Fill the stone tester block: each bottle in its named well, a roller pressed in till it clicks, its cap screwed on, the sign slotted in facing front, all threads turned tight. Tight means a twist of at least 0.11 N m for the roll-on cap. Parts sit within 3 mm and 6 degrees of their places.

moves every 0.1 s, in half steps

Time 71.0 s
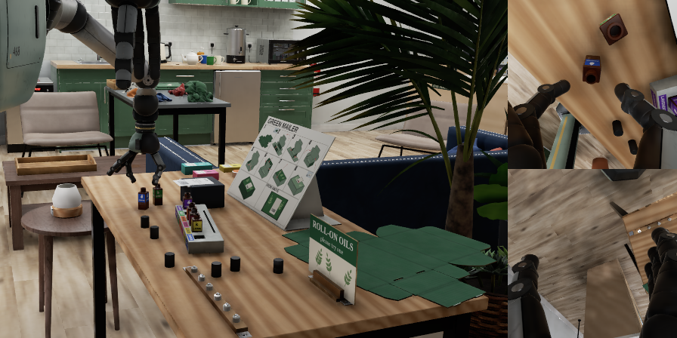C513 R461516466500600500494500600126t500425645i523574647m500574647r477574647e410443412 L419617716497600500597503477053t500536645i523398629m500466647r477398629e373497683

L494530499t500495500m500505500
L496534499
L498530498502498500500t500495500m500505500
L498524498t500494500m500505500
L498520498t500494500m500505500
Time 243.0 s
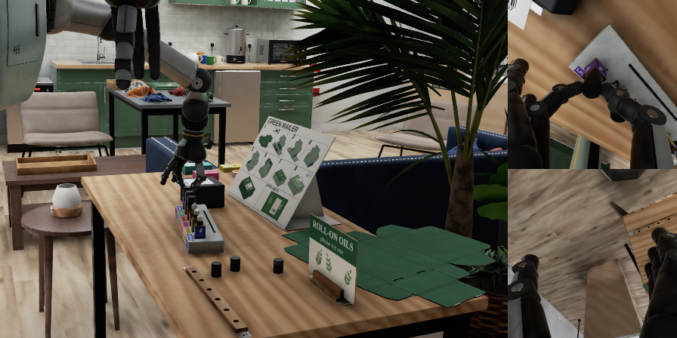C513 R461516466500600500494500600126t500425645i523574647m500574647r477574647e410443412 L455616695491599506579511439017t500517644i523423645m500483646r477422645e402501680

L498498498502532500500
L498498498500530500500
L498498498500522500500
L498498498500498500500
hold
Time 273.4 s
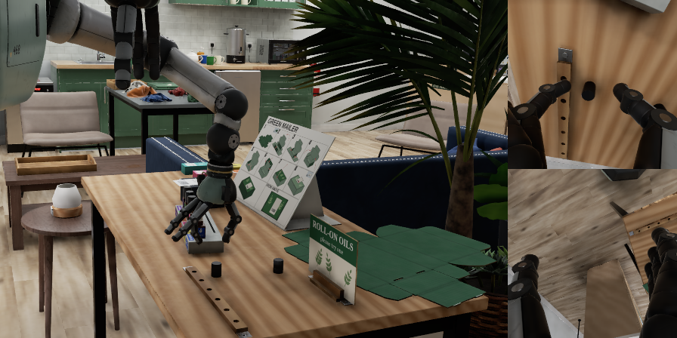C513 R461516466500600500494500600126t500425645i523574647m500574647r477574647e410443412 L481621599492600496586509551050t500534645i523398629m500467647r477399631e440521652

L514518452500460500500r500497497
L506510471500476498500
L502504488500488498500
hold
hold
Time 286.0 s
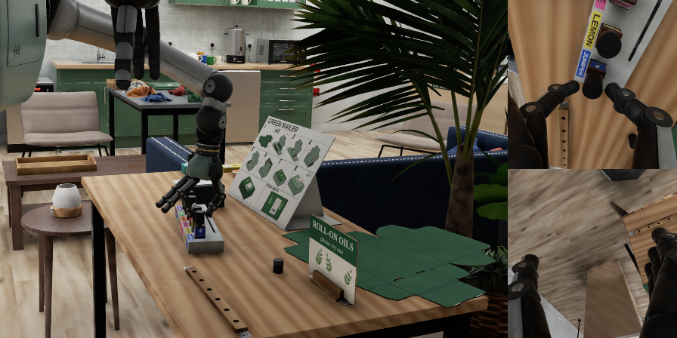C513 R461516466500600500494500600126t500425645i523574647m500574647r477574647e410443412 L469615633490599495584511553030t500525644i523399631m500477647r477398630e419512671

L496498501500384500500
L496498501500384500500e472500514
L496498501500384500500
L496498501500384498500
L496498501500386498500
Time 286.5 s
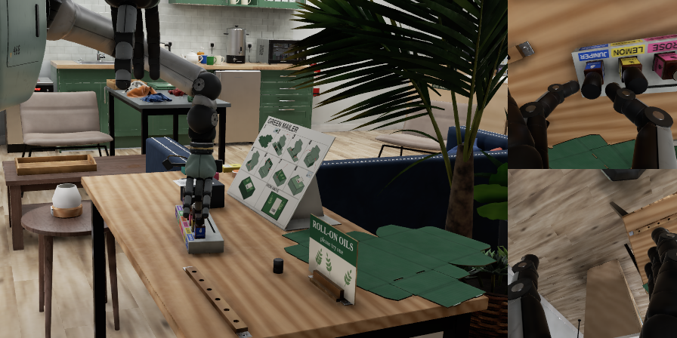C513 R461516466500600500494500600126t500425645i523574647m500574647r477574647e410443412 L469615633501599489490511599030t500525644i523399630m500477647r477397629e411513675

L496498499500386500500
L496498499500384500500e488502504
L498498498500386500500
L497498496500386498500
L497500496500384498500
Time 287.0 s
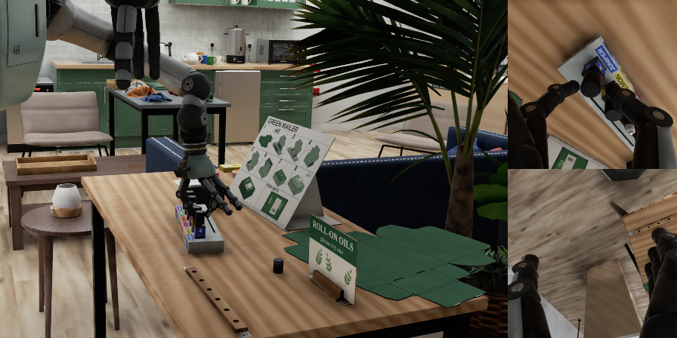C513 R461516466500600500494500600126t500425645i523574647m500574647r477574647e410443412 L469615633510599496407510536030t500525644i523399630m500477647r477397629e407515676

L497498496500384500500e511510494
L497498496498390500500
L499498496500406498500
L498498498500428500500
L498498498500460500500
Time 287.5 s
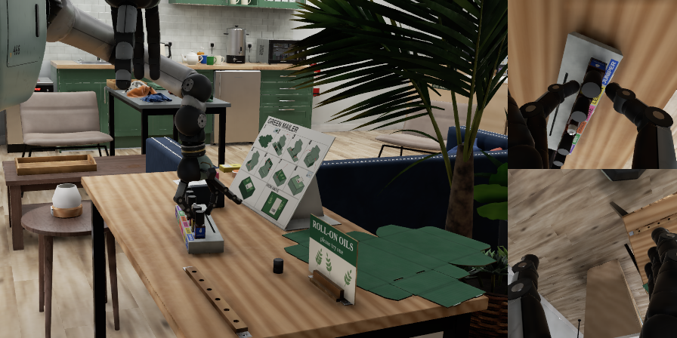C513 R461516466500600500494500600126t500425645i523574647m500574647r477574647e410443412 L469615632510599505413511452030t500525644i523399630m500477647r477397629e410518674

hold
hold
hold
Lt500498501i500499499m500504500
L500500498500502500500t500496501m500505500
Lt500496500m500505500
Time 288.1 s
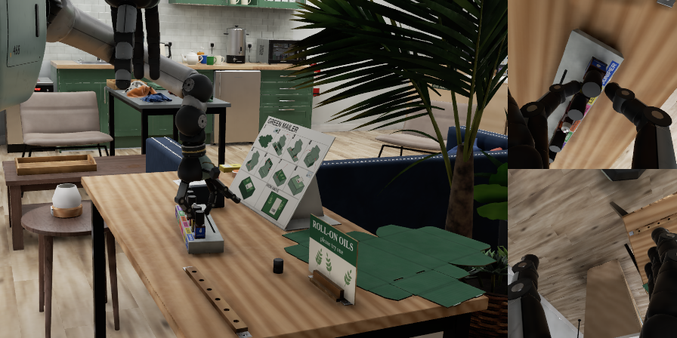C513 R461516466500600500494500600126t500425645i523574647m500574647r477574647e410443412 L469615632509599506419511443026t500524645i523399631m500480647r477397629e410518674

L498500500500504500500t500495500m500505500
L498500500502516500500t500494500m500505500
L496498501502532500500t500497500m500501500
L496498501500566500500t500494498i500499499m500510496r500502502
L498500502500598502500t500489495i500502502m500520491r500506505e489482510
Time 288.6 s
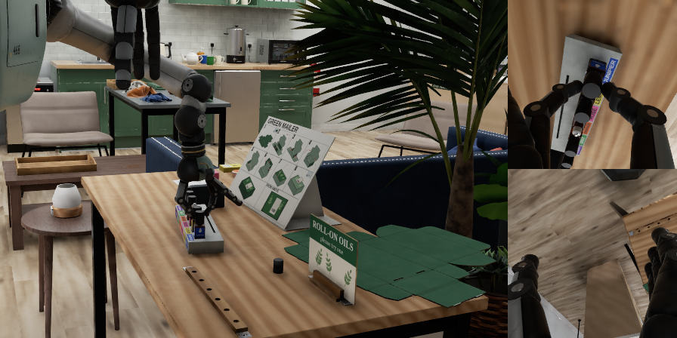C513 R461516466500600500494500600126t500425645i523574647m500574647r477574647e410443412 L469615632510599503406511468020t500520645i523399631m500482647r477398629e409517674

L498500502500610500500t500484493i500505504m500527487
L498498502500610500500i500507506r500506505
L498498502500612500500t500484493i500507506m500526488r500506505
L500498502500612500500i500507505r500507505
L500498500500614500500r500507505
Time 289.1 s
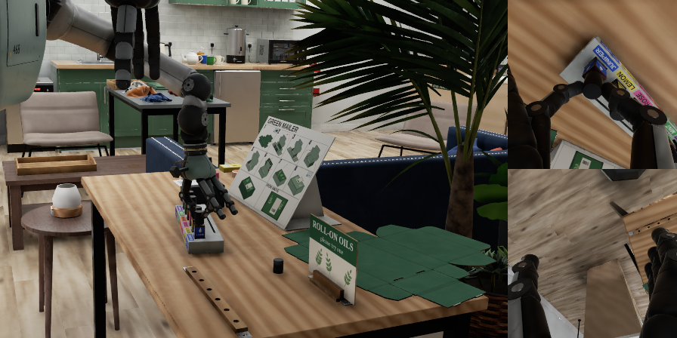C513 R461516466500600500494500600126t500425645i523574647m500574647r477574647e410443412 L469615633508599493426511567017t500518645i523408638m500483646r477407637e407514676

L500498500500614500500r500507504e520492495
L500498500500612500500r500507504
L500498500500612500500
L500500498500612500500r500506503
L502500498500614500500
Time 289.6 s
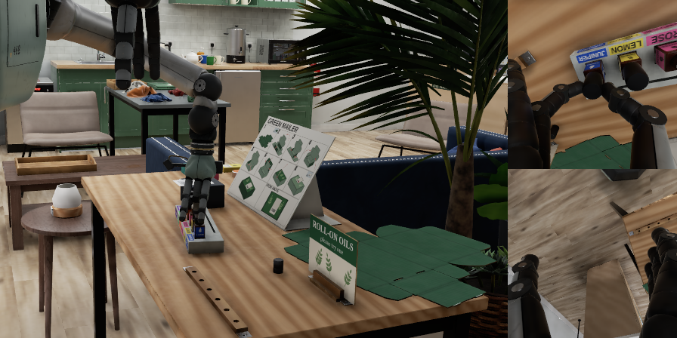C513 R461516466500600500494500600126t500425645i523574647m500574647r477574647e410443412 L469615633498599489514511598017t500518644i523414642m500483646r477415642e413513674

L500498498502612500500r500505502
L500498498502612500500r500504502e536494483
L500498498500612500500
L499498496500614500500
L497498496500612500500
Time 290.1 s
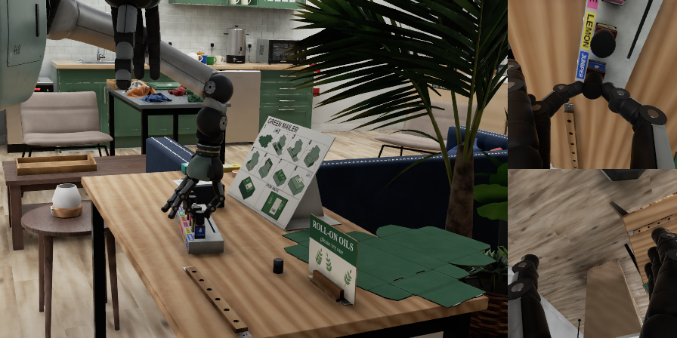C513 R461516466500600500494500600126t500425645i523574647m500574647r477574647e410443412 L470615633490599496593511535017t500518644i523414642m500483646r477421645e421512670

L498498498500612500500
L497500496500612500500e519488491
L495500497500612500500
L497498496500612500500
L498498498500612500500
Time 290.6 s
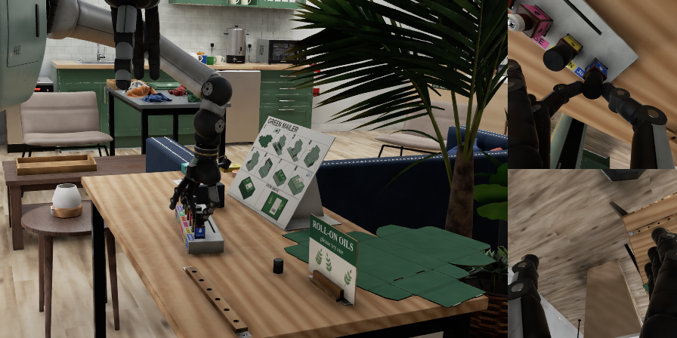C513 R461516466500600500494500600126t500425645i523574647m500574647r477574647e410443412 L469616632492599508568511427017t500518644i523414642m500483646r477422645e425510668

L496498499500614500500
L496498499500612498500
L496498499500606498500e489484510
L496498501500596500500
L498498500500560500500
